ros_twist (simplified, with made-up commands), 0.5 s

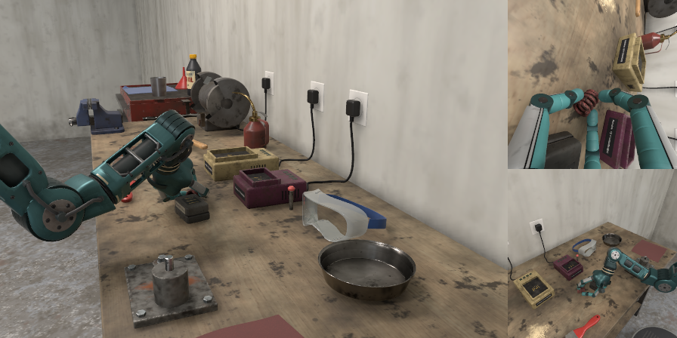R 522 333 31, 51 62 -59, 82 -14 56, 30, tips 0 -24 152, 17 10 151, -22 13 152. Camera 323 -667 393, 32 90 -30, 94 -34 -1

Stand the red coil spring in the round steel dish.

twist: {linear: {x: 0.000, y: 0.000, z: 0.000}, angular: {x: 0.00, y: 0.00, z: 0.00}}
gripper: {position: 0.009}
thumb: {thumb_x: 0.000, thumb_y: 0.005, thumb_z: -0.003}
index: {index_x: -0.006, index_y: -0.003, index_z: -0.002}
middle: {middle_x: 0.007, middle_y: -0.004, middle_z: -0.003}
